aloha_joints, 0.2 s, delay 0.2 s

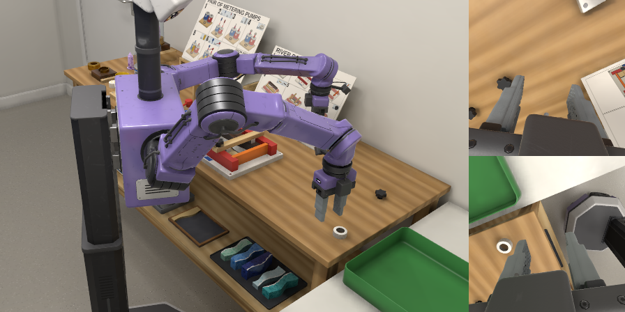R joints 167 33 4 111 -18 -73 112, 454 -333 186, 0 0 -100, -96 -26 0, 46. L joints 93 28 96 69 -48 -122 -110, 608 161 160, 0 0 -100, 22 97 0, 56. Torso joints 746. Base. Camera -41 -1285 958, 21 83 -51, 97 -23 4
[1.625, 0.491, 1.683, 1.207, -0.845, -2.123, -1.919, 0.59, 2.911, 0.583, 0.071, 1.941, -0.319, -1.267, 1.946, 0.49, 0.746, 0.000, 0.000, 0.000]

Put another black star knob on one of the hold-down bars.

[1.625, 0.494, 1.684, 1.210, -0.846, -2.121, -1.920, 0.59, 2.908, 0.580, 0.074, 1.940, -0.318, -1.266, 1.947, 0.49, 0.746, 0.000, 0.000, -0.189]
